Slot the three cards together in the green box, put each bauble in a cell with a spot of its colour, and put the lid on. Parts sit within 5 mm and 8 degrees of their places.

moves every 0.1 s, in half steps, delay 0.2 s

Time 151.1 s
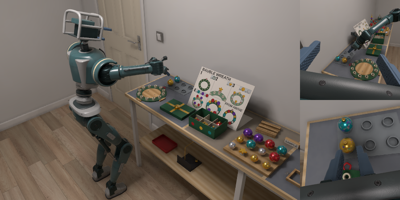C532 R522742733547572551573500432026e502679633 L409665770592507461461531413110e337732780

R500510500
hold
hold
hold
hold
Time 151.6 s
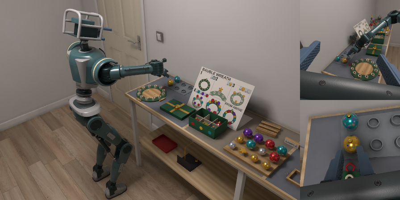C532 R522746733547572551574500432026e501681635 L409665770592507461461531413110e337732779

R511510513
R525522528
R534532537
R534532539
R527528529
R516526518e495512525
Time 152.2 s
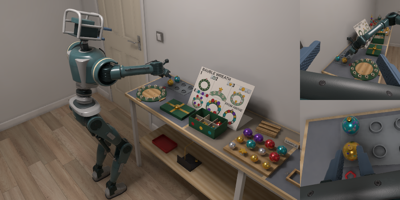C532 R528752740547572551573500432026e501685642 L409665770592507461461531413110e337732779

R507524507e497508512 Le498500502
R502520502
R500512500
hold
hold
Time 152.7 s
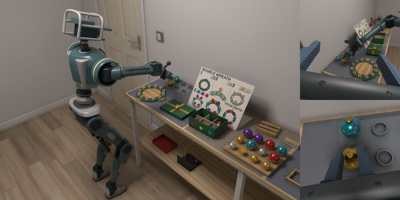C532 R530757743547572551573500432026e500687646 L409665770592507461461531413110e336732780

R500500500500500500495
hold
R500500500500500500495
R500500500500500500495
R500502500500500500495
R500502500500500500495
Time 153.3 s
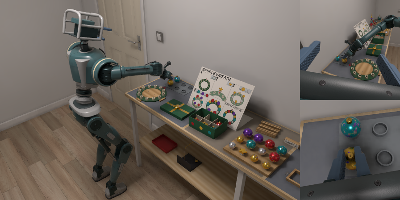C532 R530757743547572551574500432016e500687646 L409665770592507461461531413110e336732780

R500502498500500500496
hold
R500504498500500500497
R500504500500500500497
R500504500498500502497
